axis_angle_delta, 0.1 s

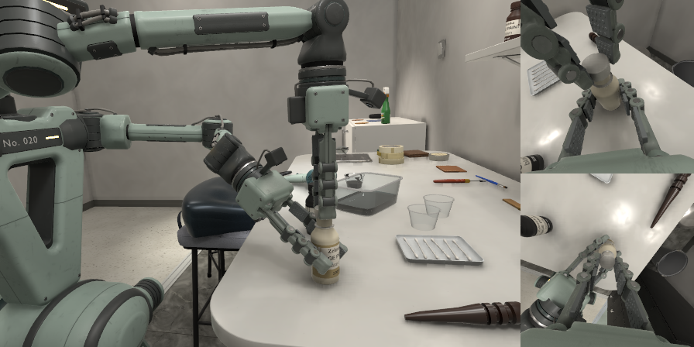R 714 -93 125, 0 0 -100, 22 -97 0, 27. L 716 -94 44, 73 -36 -58, -44 -90 0, 40. Camera 723 -550 267, -21 95 -21, 98 21 -6

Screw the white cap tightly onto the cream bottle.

right position: 0.0 0.0 -0.5; gripper: 0.0
left position: 0.0 0.0 0.0; gripper: 0.1
